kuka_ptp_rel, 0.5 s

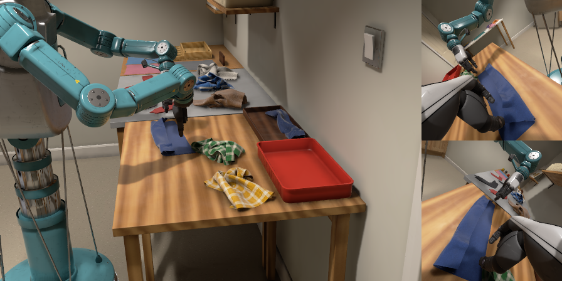R joints 47 25 -42 80 70 -75 -49, 507 -123 68, -1 -2 -100, 19 98 -3, 21, tips 15 22 124, 15 72 125, 7 44 74. L joints 57 32 -60 78 90 -70 -54, 481 126 74, -9 0 -100, -5 100 0, 21, tips 15 -21 125, 15 -72 125, 6 -43 74. Torso joints 342. Base. Camera 338 -1583 603, 17 92 -37, 98 -19 -3

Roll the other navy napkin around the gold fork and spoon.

R: PTP_REL {A1 0.93, A2 -0.34, A3 -0.64, A4 -2.73, A5 4.42, A6 -0.94, A7 -17.42}
R: GRIP(21.1)
L: PTP_REL {A1 0.03, A2 -0.42, A3 0.44, A4 -0.49, A5 -2.94, A6 3.60, A7 -0.98}
